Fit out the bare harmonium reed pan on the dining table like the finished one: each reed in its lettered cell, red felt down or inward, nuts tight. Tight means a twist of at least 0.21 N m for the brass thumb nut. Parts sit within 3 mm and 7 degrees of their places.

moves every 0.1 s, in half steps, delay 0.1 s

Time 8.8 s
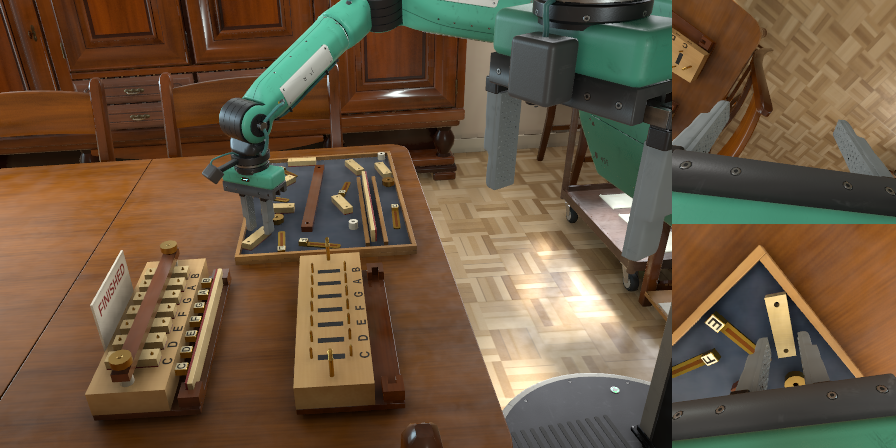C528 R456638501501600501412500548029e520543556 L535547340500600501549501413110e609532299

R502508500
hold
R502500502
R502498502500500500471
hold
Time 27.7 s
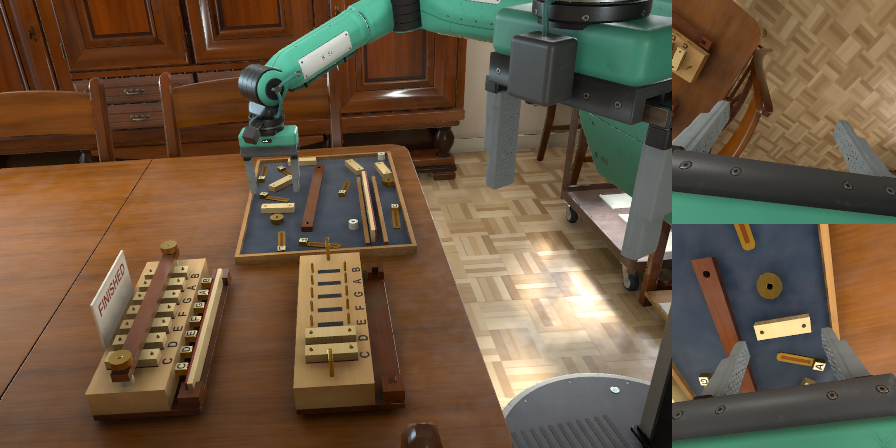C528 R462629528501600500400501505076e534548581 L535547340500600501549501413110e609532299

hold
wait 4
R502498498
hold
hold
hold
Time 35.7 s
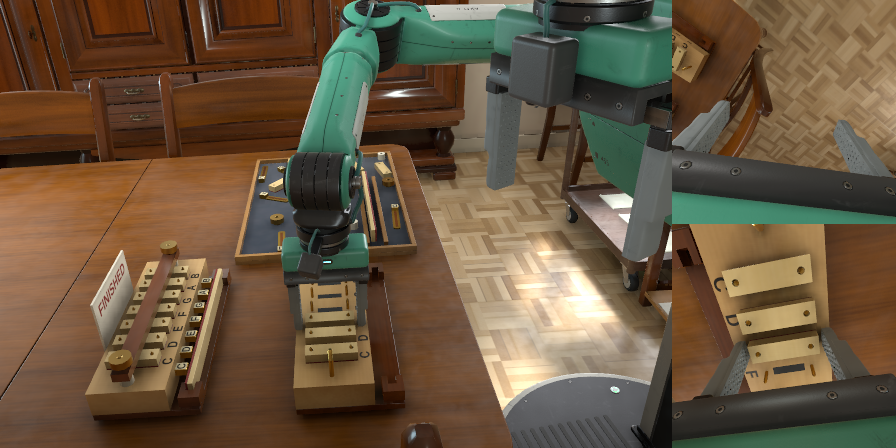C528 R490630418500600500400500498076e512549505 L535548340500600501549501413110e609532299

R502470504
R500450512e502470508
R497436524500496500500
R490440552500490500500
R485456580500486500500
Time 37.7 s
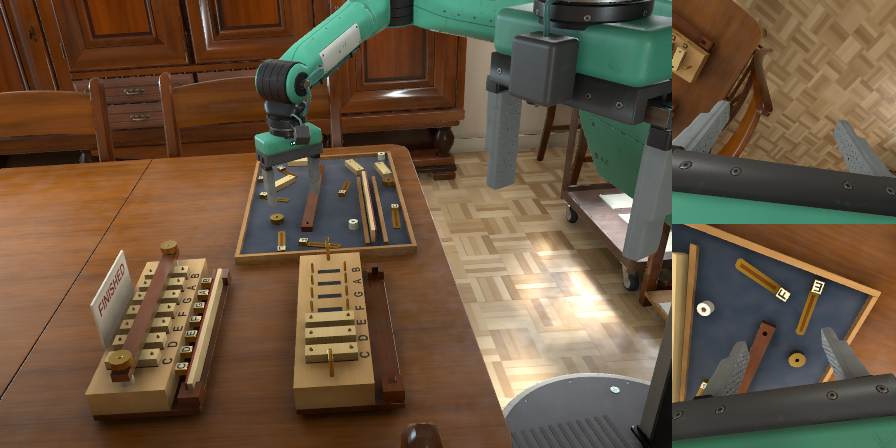C528 R473621506500600500415500447076e532545577 L535547340500600501549501413110e609532299

R480510607502482500500e535506543
R481508605500482500500e533508539
R481510605500482500500
R479510605502482500500
R481510603502482500500
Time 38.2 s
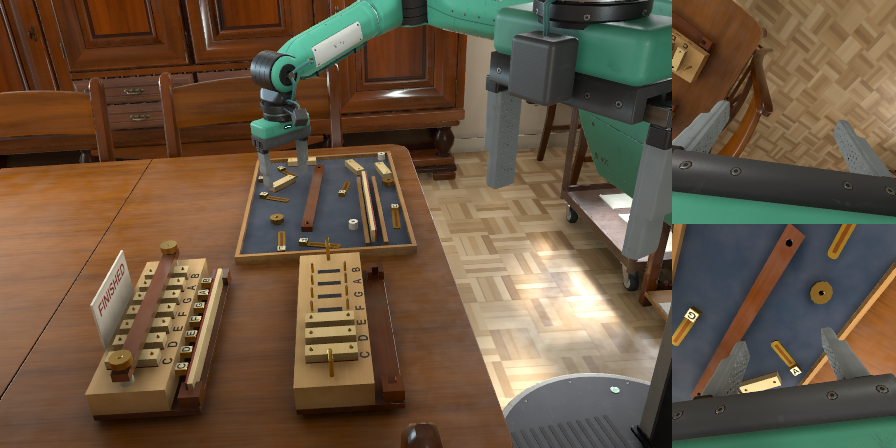C528 R468623532500600500425500434076e540547587 L535547340500600501549501413110e609532299

R483512597500484502500
R485514586500486502500
R490512562502488500500
R493510538
R495508518500496500500
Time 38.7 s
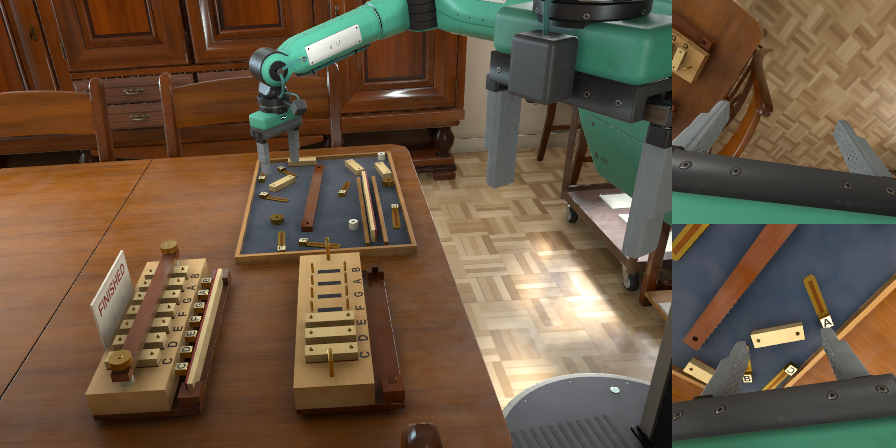C528 R463627556500600500435500424076e546551593 L535547341500600501549501413110e609532299

R500506508
hold
R502500500
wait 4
R502498498
hold
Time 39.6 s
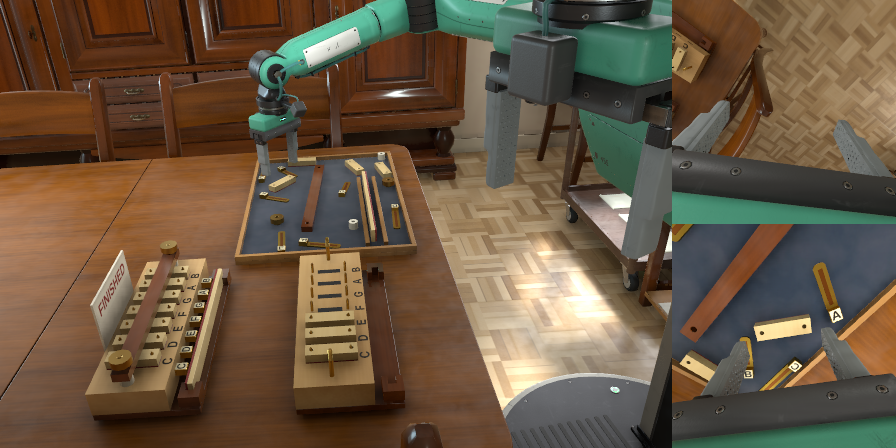C528 R462629558501600500437500423076e546552593 L535547341500600501549501413110e609532299

R502498498
hold
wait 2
R502508500
R502520502e494498494
R502528502502502500500e490504492
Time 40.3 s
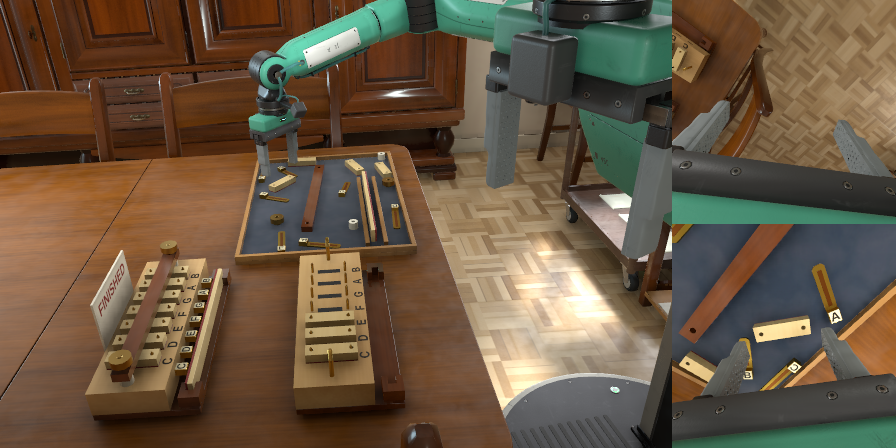C528 R462631558501600500437500423076e545552593 L535547341500600501549501413110e609532299

R502530500e490510492
R504530500
R502522502
R502512502
R502506500
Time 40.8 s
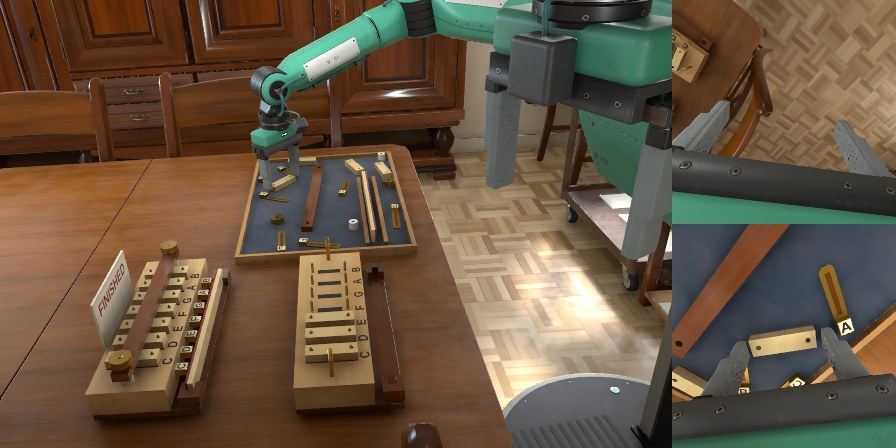C528 R462638558501600501436501423076e544554592 L535547341500600501549501413110e609532299

hold
hold
R502498500500500500460
R502498500500500500460
R502498500500500500460
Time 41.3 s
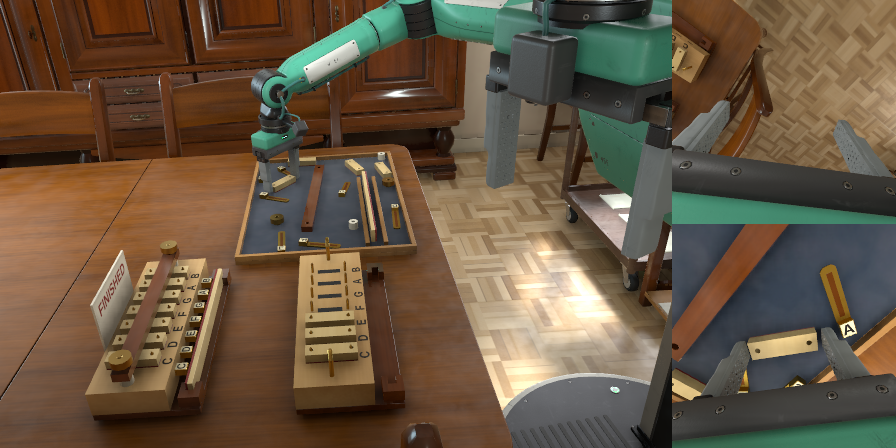C528 R462639558501600501436501423075e544554592 L535547341500600501549501413110e609532299

R502498500500500500490
R502496498500500500490
R502484494500500500490
R505472484500502502500
R511466456500508502500
R518464427498514500500
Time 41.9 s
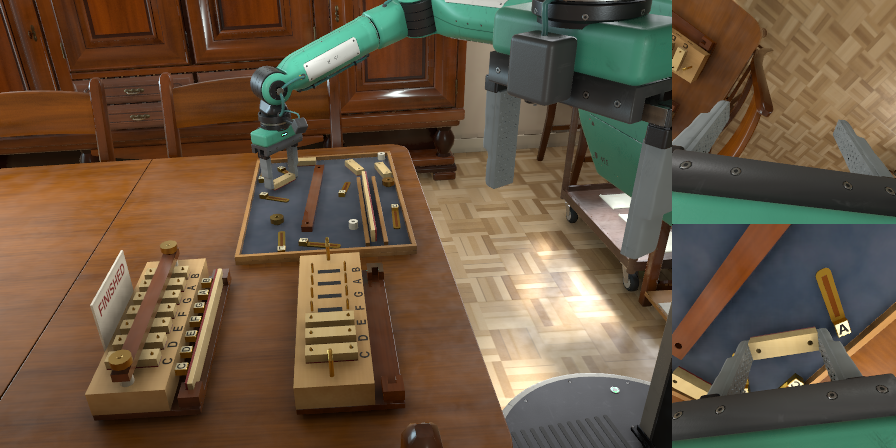C528 R463636557500600501435501424067e544553592 L535547341500600501549501413110e609532299

R521466407498518498500
R523472399500518500500e471484471
R523476397500520500500e469480467
R525476395500520500500e467480463
R525478395500520500500
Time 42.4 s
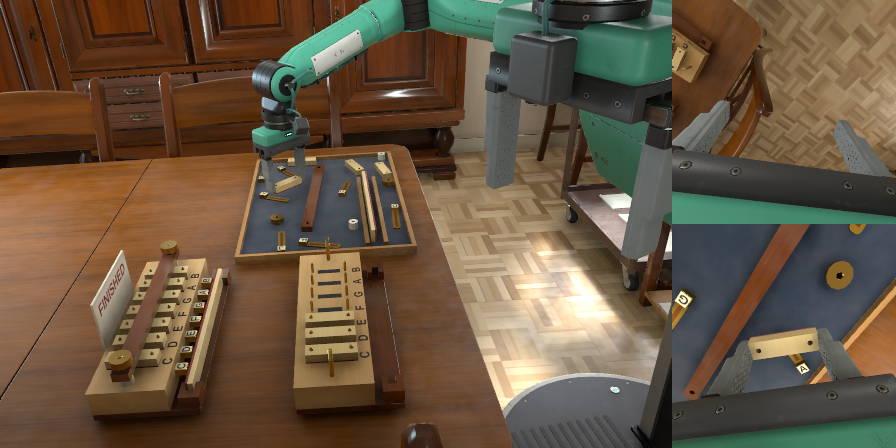C528 R468629533500600501424501435067e539549587 L535547341500600501549501413110e609532299

R523478397498518500500
R523476397498518500500
R523478399500520500500
R525478397500520500500e460484439
R523478397498518500500e462484437
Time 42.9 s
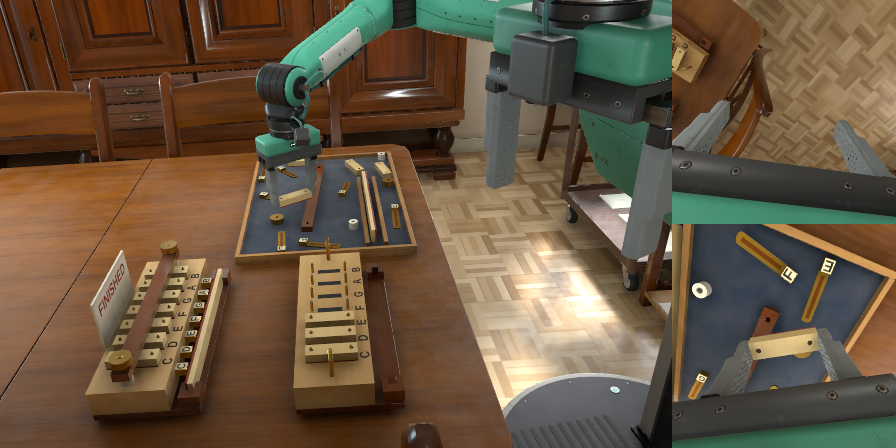C528 R474622501500600501412501452067e528544571 L535547340500600501549501413110e609532299

R523478397498518500500e462484431
R525478397498520500500
R525478397500520500500
R523478397500520500500
R523476397498518500500
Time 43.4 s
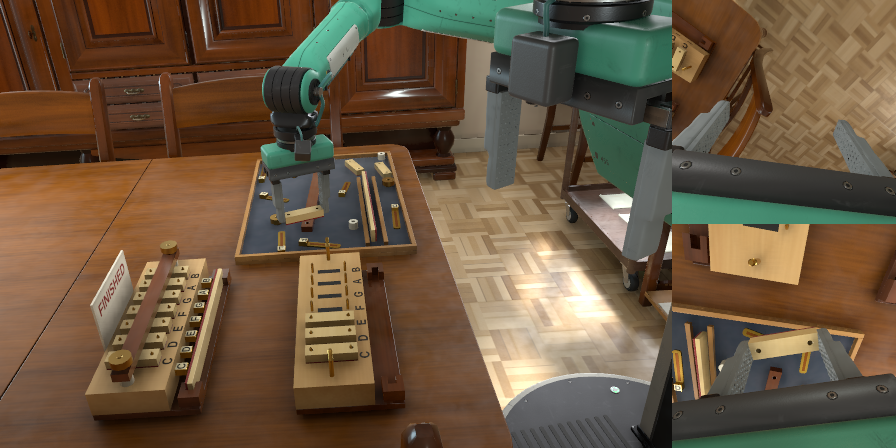C528 R480617475500600501406501467067e520541556 L535547340500600501549501413110e609532299

R523476399498518500500e477486415
R523478399500520500500e481482411
R523480399500520502500
R525488399500518502500
R523500403498518500500
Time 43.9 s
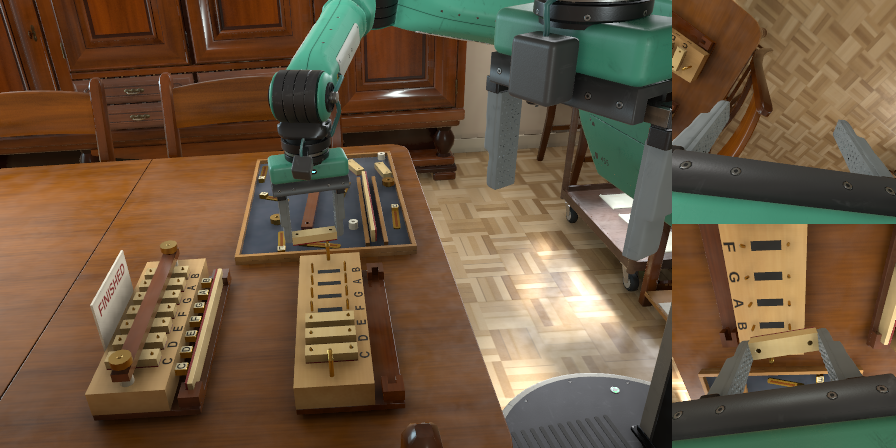C528 R485612447500600501401500485067e514537533 L535547340500600501549501413110e609532299

R521522417498516500500
R516542438498512500500
R509542468
R502532490500502500500
R502518500
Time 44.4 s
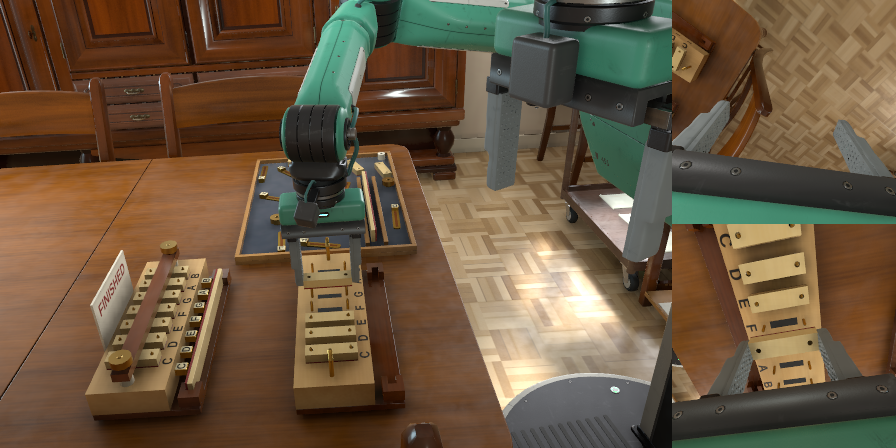C528 R490618427501600501400501498067e512541515 L535548340500600501549501413110e609532299

R502512502
hold
hold
hold
hold
hold
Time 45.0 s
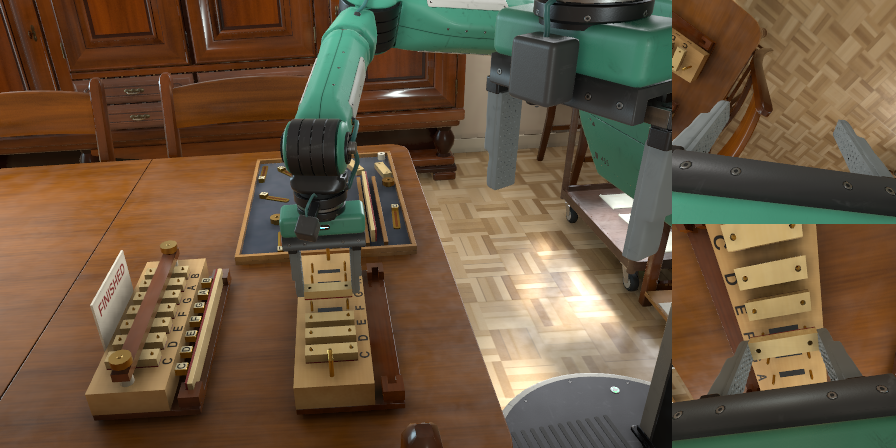C528 R490622427501600501400501498067e512543514 L535547340500600501549501413110e609532299

R502498504
hold
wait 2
R502506504
R502514504
R502520502
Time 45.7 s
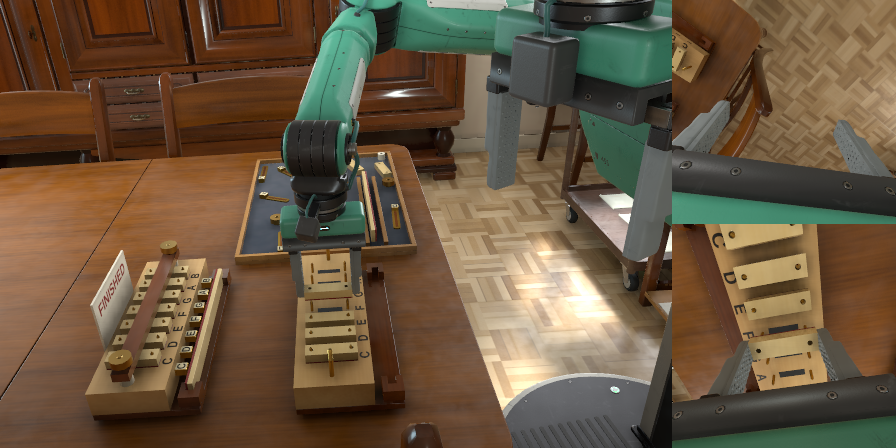C528 R490623427501600501400501498067e512543514 L535547340500600501549501413110e609532299

R502520502
R502520502
R502516502500502502500
R502512502
R502506502
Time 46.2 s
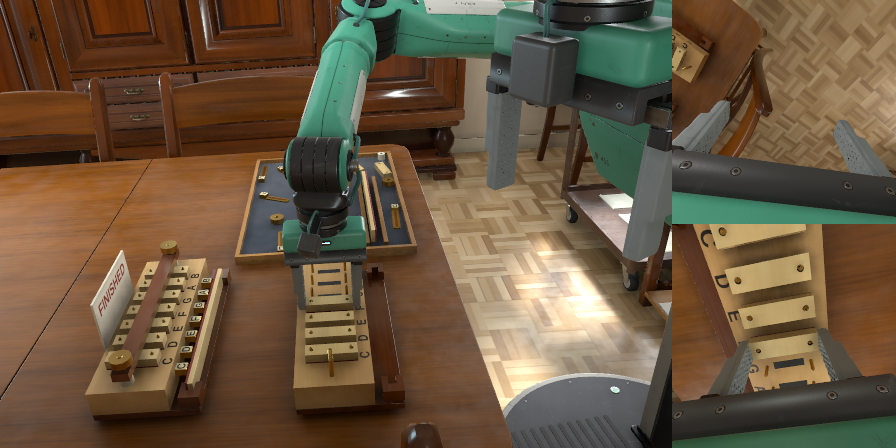C528 R490628427500600501400500498067e512546513 L535548340500600501549501413110e609532299

hold
hold
R500500502500500500510
R500500502500500500509
hold
R502498502
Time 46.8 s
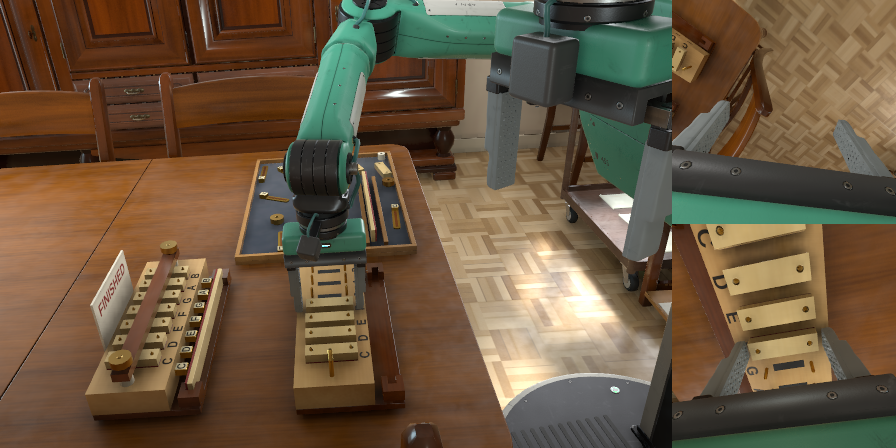C528 R490629427500600501400500498076e512547513 L535548340500600501549501413110e609532299

R502490502
R502478502
R504458508
R505440520500504500500e505460520
R511438544500512500500
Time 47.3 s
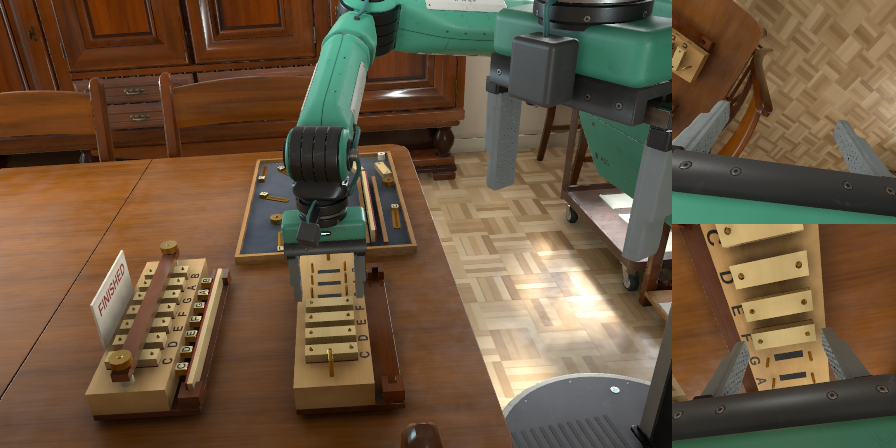C528 R490623428500600501400500499076e512544514 L535548340500600501549501413110e609532299

R518452573500520500500
R519472597498524500500
R521492605500528500500
R522504609500530498500
R523508607500528498500
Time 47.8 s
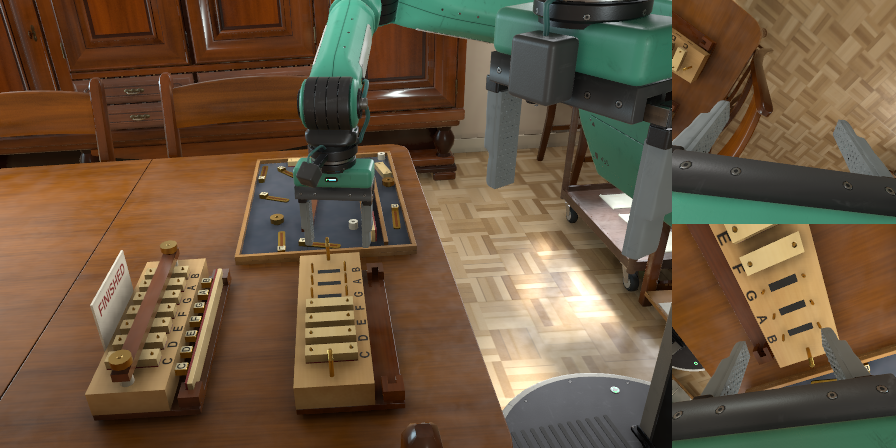C528 R495615453500600500403500523076e516535540 L535547340500600501549501413110e609532299

R523510607500528500500e529496591
R522512609500530500500
R522510609500530500500
R522510609502528500500
R523510607502528498500
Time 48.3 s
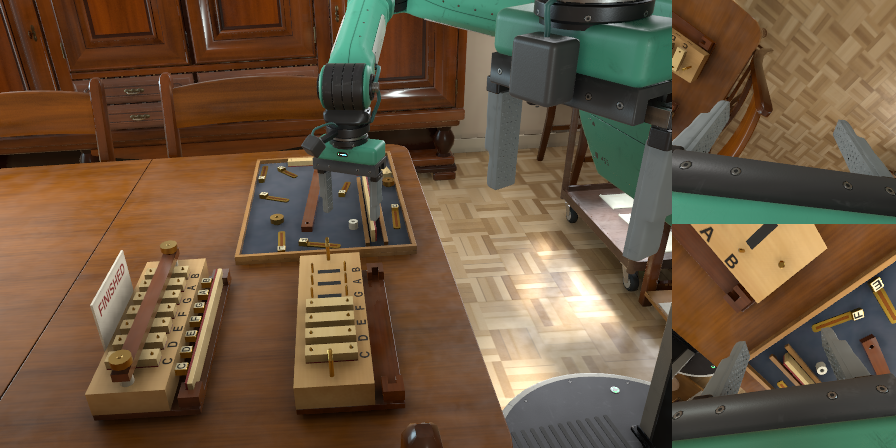C528 R501618482500600500412500548076e527536567 L535547340500600501549501413110e609532299

R523510607500528498500e557510586
R523510607500530500500e565508586
R523510607500530500500
R523510607500528500500
R523510607502528500500
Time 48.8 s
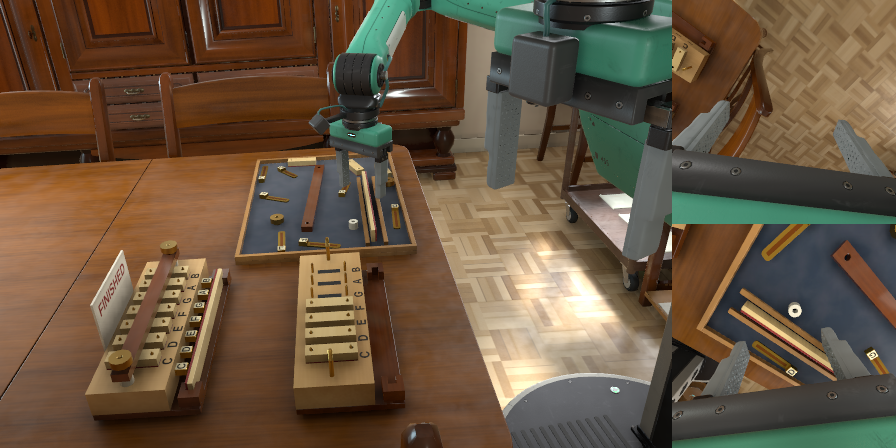C528 R507621508500600499427501569076e542539587 L535547340500600501549501413110e609532299

R523510607502528500500
R523510605500528500500e590526565
R523510605500528500500
R523510607502530500500
R523510607502530498500
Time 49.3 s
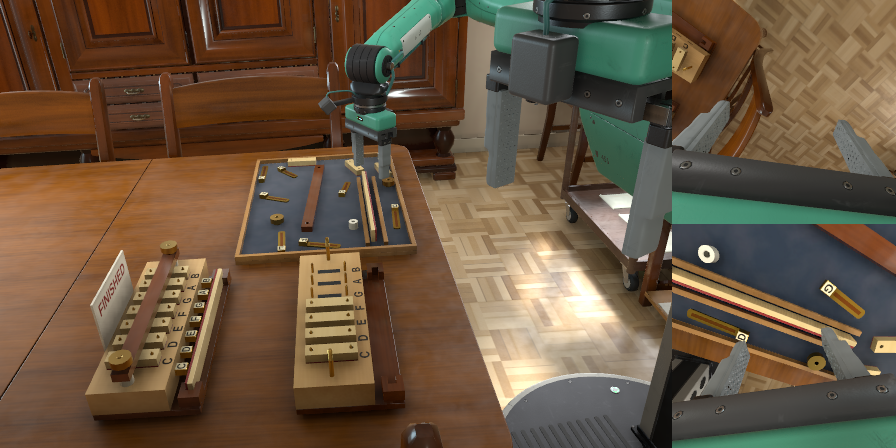C528 R512624537500600499448500585076e567547607 L535547341500600501549501413110e609532299

R521510607502528500500
R521512601500526500500
R521514593500526500500
R518514575502522500500
R510512548502514500500e534518503
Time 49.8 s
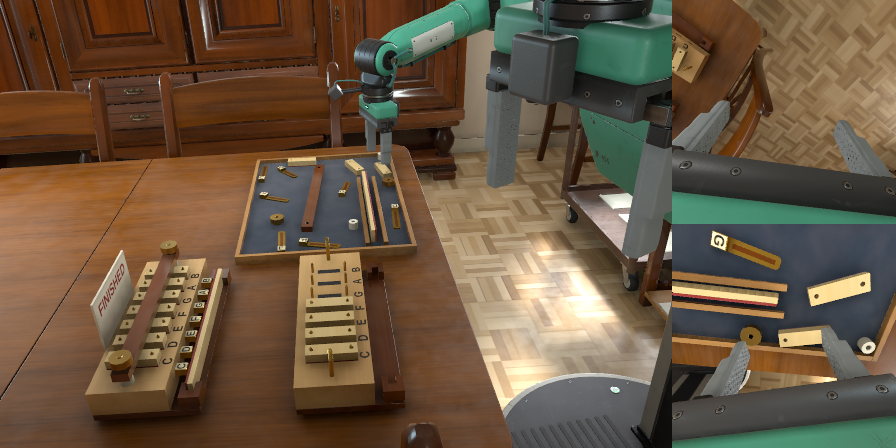C528 R518627564500600499472501596076e592558616 L535547341500600501549501413110e609532299

R505510526e516512503
R502508512500502500500e504506500
R502506504500502500500
hold
hold
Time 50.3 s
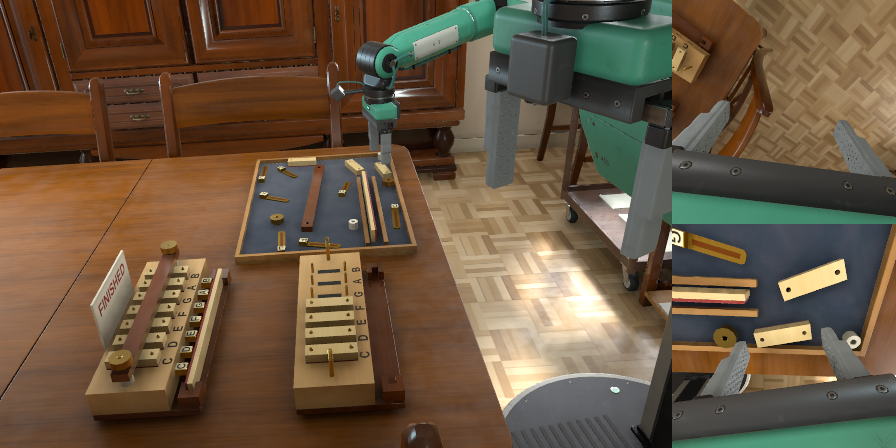C528 R519630569500600500477500597076e598561616 L535547341500600501549501413110e609532300

R502498500
hold
hold
hold
R502498496
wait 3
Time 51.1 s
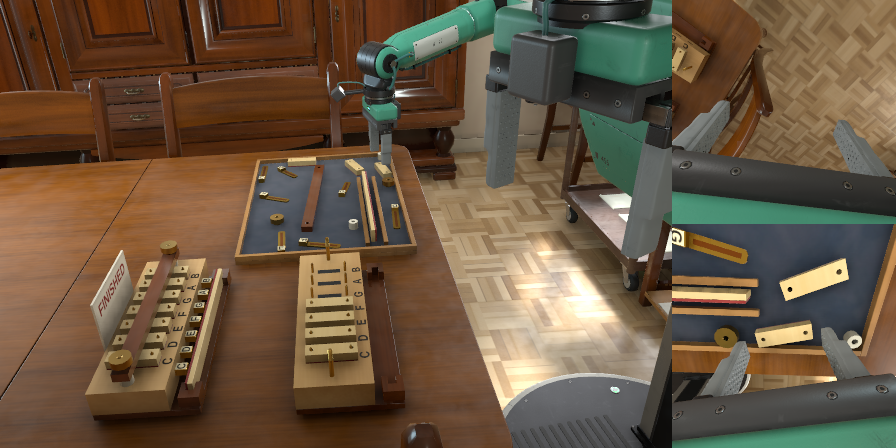C528 R519630569500600500476500597076e597561616 L535547341500600501549501413110e609532300

R502510498
R502522498
R502528498
R502530498
R502526498
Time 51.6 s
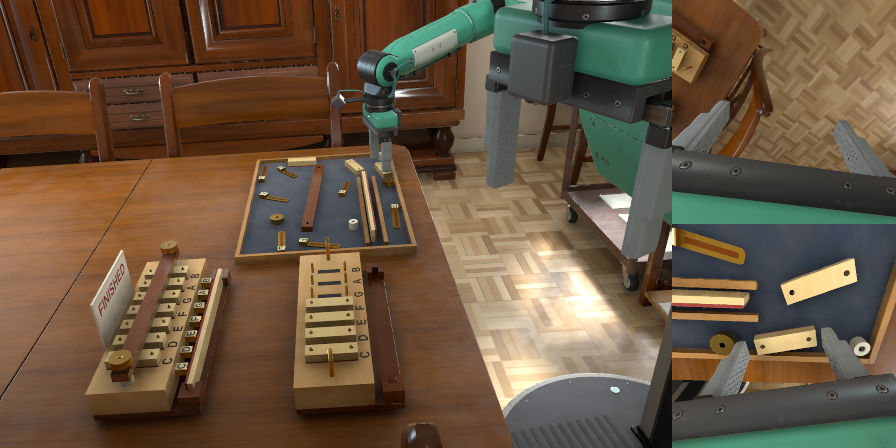C528 R519635568501600500477500597076e596560616 L535547341500600501549501413110e609532299

R502522500
R502514500
R502506500
hold
hold
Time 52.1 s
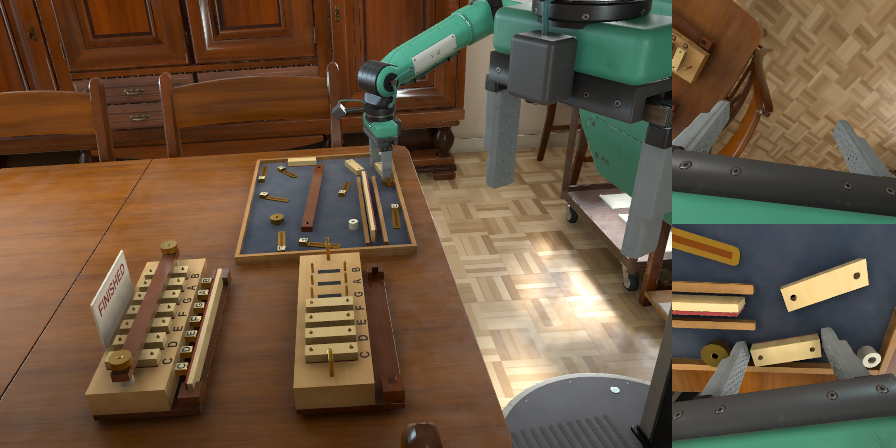C528 R519640568500600500477500597076e595560616 L535547341500600501549501413110e609532299

R502498500500500500460
R502498500500500500460
R502500498500500500460
R500498498500500500490
R502496500500500500490
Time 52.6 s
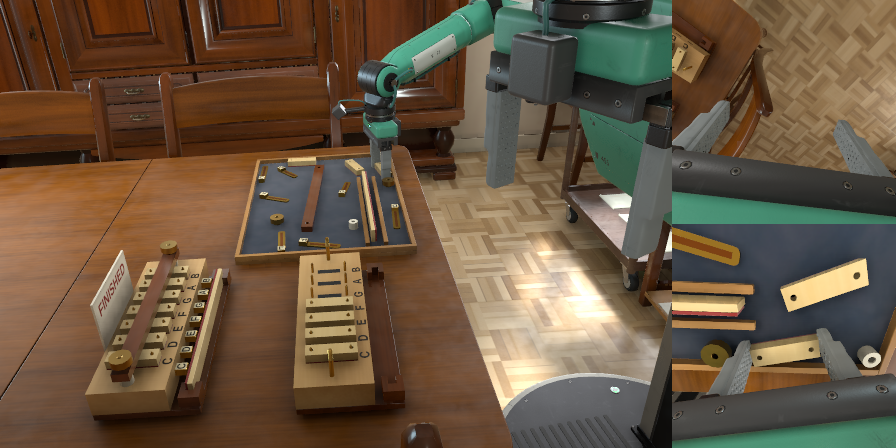C528 R519640568500600500477500597067e595560616 L535547341500600501549501413110e609532299

R502486500500500500490
R502474496500498500500
R499466480500494500500
R493462460500488500500
R486464434500480500500
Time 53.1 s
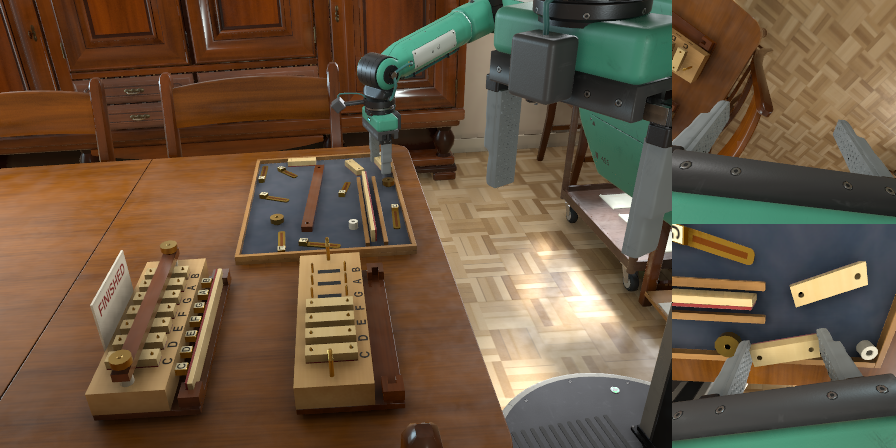C528 R518633564500600500472500596067e593559616 L535547341500600501549501413110e609532299

R481472409500474500500
R479476399500472500500
R481480397500472500500
R481482397500472500500e401464457
R479482397498470500500 Le500494502
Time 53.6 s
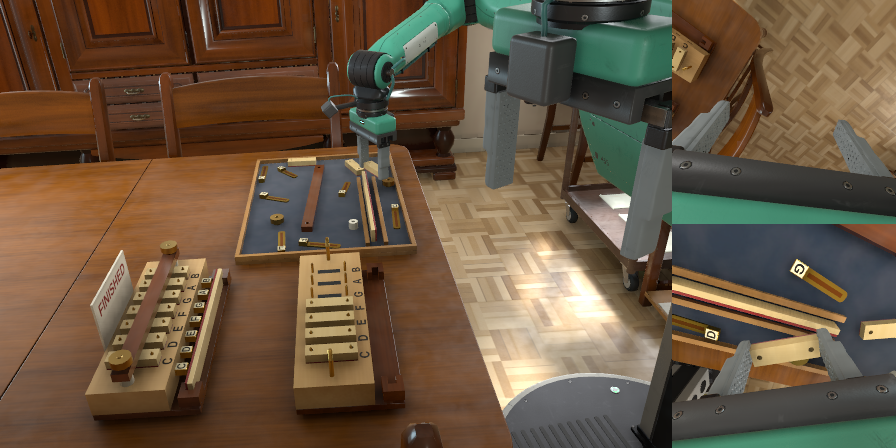C528 R513628541501600501451500587067e574553610 L535547341500600501549501413110e609532300

R479480397498470500500
R481482397500470500500
R481482397500470500500
R479482397498472502500
R481482399498472502500
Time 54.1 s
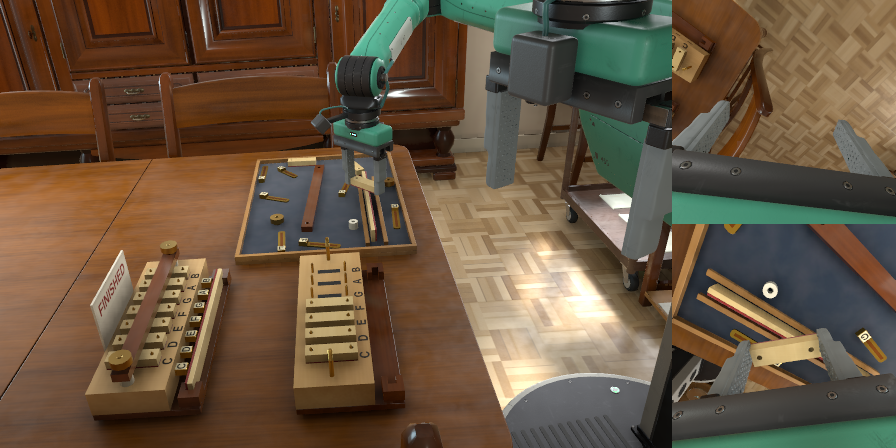C528 R507623513501600501428500570067e548543594 L535547340500600501549501413110e609531300

R481482401498470500500
R481482399500470500500e431480414
R479482399500472500500e437480412
R479480399498472500500e445486412
R481482399498470500500e451492412
